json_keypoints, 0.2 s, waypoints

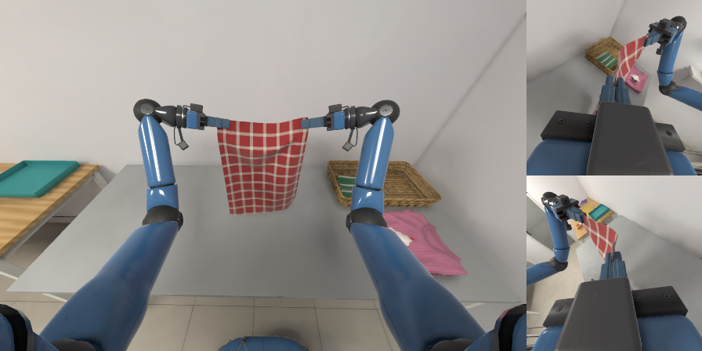R 678 -144 1330, 32 90 -29, 87 -40 -27, 2. L 681 128 1329, 29 -91 -29, -89 -37 28, 6. Base. Head 0 42. Camera 114 0 1601, 74 0 -67, 0 -100 0
{"right": {"points": [639.1, -252.1, 1364.5, 668.2, -139.5, 1332.7, 687.5, -148.4, 1326.7]}, "left": {"points": [646.3, 237.8, 1363.9, 669.5, 123.5, 1332.7, 692.5, 133.1, 1325.5]}, "base": [0.0, 0.0, 0.000], "head": [0.000, 0.734]}

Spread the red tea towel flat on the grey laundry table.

{"right": {"points": [639.4, -252.1, 1364.4, 669.4, -140.0, 1332.3, 686.9, -148.0, 1326.8]}, "left": {"points": [646.2, 237.7, 1364.0, 672.7, 124.7, 1331.9, 690.7, 132.4, 1326.2]}, "base": [0.0, -0.1, 0.000], "head": [0.000, 0.736]}
